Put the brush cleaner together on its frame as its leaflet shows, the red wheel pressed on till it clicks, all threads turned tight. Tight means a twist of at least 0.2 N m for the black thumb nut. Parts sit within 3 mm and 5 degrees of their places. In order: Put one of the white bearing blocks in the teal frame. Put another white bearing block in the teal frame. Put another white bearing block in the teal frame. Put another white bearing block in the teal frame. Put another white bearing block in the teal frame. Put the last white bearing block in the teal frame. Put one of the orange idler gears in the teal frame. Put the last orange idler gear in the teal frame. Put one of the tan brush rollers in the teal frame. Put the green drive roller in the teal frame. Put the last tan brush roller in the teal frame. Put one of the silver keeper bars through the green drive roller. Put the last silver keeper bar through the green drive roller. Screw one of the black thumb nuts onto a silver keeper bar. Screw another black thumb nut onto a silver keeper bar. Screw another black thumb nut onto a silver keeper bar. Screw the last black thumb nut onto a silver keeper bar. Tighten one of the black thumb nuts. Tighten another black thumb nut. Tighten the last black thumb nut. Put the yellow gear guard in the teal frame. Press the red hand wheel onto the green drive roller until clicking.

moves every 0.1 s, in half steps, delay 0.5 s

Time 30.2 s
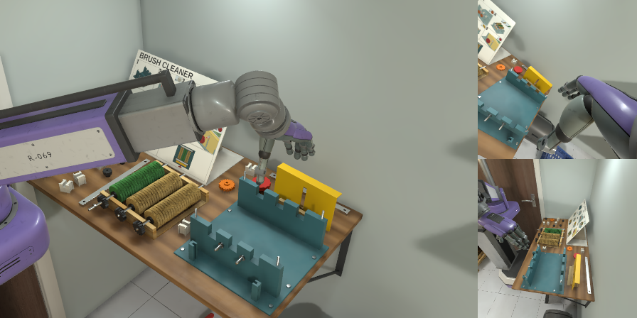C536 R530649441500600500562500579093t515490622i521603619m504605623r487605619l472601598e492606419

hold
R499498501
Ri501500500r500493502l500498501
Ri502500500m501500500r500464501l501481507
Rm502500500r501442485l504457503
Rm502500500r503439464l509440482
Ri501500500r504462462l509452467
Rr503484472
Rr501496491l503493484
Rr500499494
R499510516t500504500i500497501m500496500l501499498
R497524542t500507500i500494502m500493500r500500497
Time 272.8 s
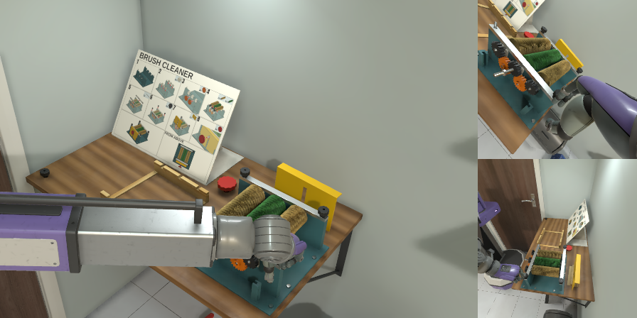C536 R531708427500600500540500592031t515523622i523571623m505567621r492531578l482532570e496656399

R540498492m500499500
R538496493m500497499
R524496507m500495499
R508496514
Rm500499500
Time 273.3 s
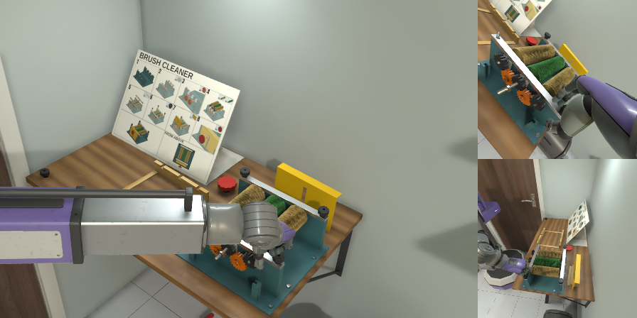C536 R529708436500600500539500592035t515523622i524572623m507575624r492531578l482532570e498656406

hold
hold
Rt500502500m500497500
Rt500506500i500497500m500494500
Rt500509500i500494500m500491500
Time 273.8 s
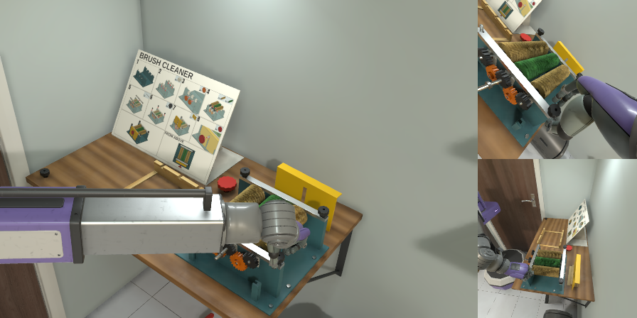C536 R536708437500600500539500592034t515523622i524572623m507572623r492531578l482532570e504656407

Rt499509500i500491500m500495500
Rt500499500i500492500m500495500
Rt501508497i500501500m499496498r500500498
Rt502521492i499497498m499489495r500499496l501500497
Rt502524491i499495498m499489495l502499496
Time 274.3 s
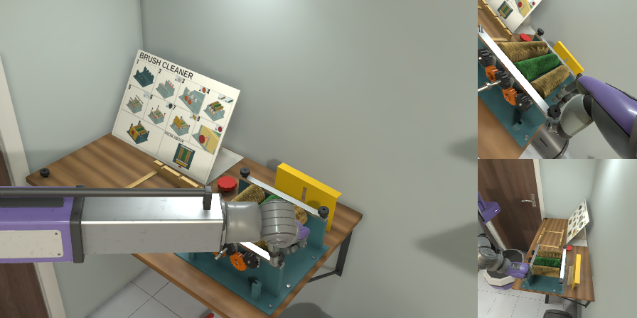C536 R536708437500600500539500592025t515527622i524569623m507566623r492531578l482532570e503656407

R499498499500510500500i499493498r500499496
R499498501500546500500t503525489i499492498m500487494r500499496l502499496
R499498501500580500500t503526489m500486494r500499496l501499496
R499498501499598499500t503524490m499487494r500499496l501499496
R499498501499600499500t503527488i498491497m499485493r500499496l501499496
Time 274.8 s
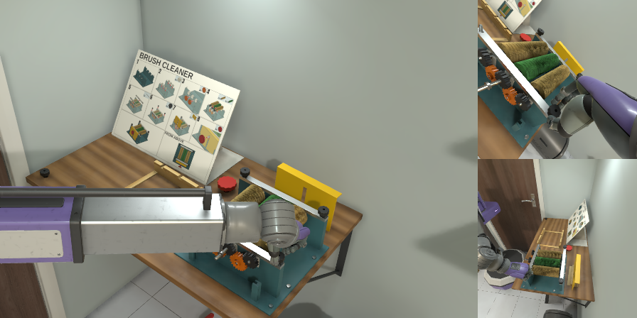C536 R536708437500600500539500592019t515530621i523564622m506564623r492531576l482532567e503656406

R500498500499600499500t504528487i498490497m499484493r500499496
R500498500499602499500m499483492r500499496l500500498
R500498500499602499500t506528487r500499496l500501499
R500498497499602499500r500500496l500501499
R500498497499602499500
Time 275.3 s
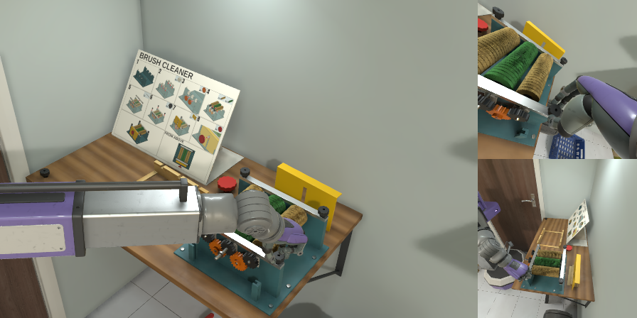C536 R536708437499600500586501551018t514531621i524564622m506565623r492529571l484530561e490656414

R500496497497590497500t509527487r500500497l500501499
R500496497496556499500
Rt514527487i497490497r500500497
hold
Rt514528487i498488497m500487494
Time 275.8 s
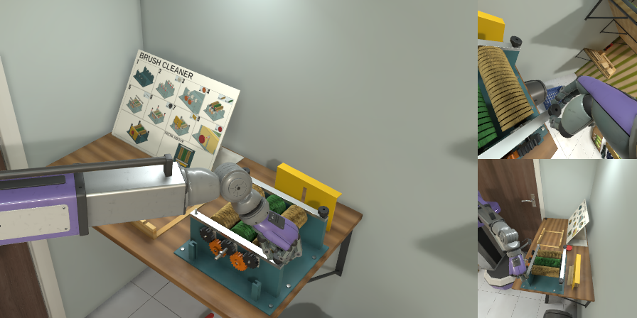C536 R536708437499600501595501467017t510532621i524564622m506565622r492528566l483530558e485656433

R501496501500502500500
R501498501501532501500
R501498501501572501500
R503498503500602500500t514527487i497488496m500488495
R501498504500610500500t516526488m500489495
R504496504500582500500t509523490i498491498m500493497
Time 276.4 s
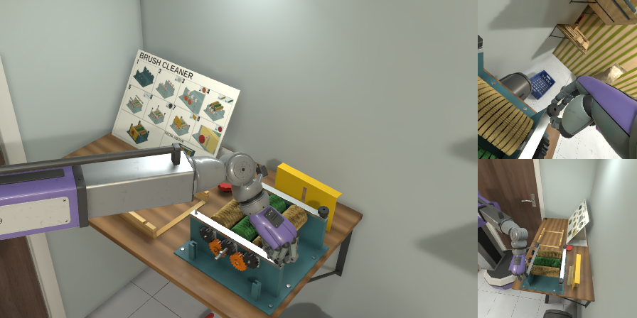C536 R536708436500600499584499445016t510532621i524565622m506562622r492528564l483531557e487656439

R506496506499542501500
Rt512523490i499488497m499490496
Rt513520492m499490497
Rt513518493i498489497
Rt513517494i498490498m500492497
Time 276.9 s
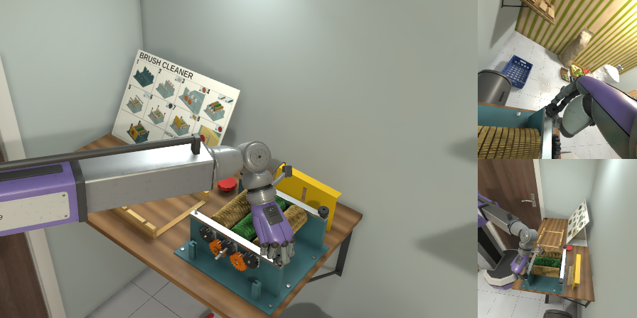C536 R535708436500600500530500405010t507536619i523564622m506557620r492528564l483531557e501656452

Rt512508498i499496499m500499499r499500503l501499504
Rt510493501i500504500m500510501r499501506l500501509
Rt509485502i500509500m500516501r499503512l500500511
Rt510485502i500509500m500516501l499502510
Rt509488502r500502506
Rt504496501i500502501m500502501l500501502
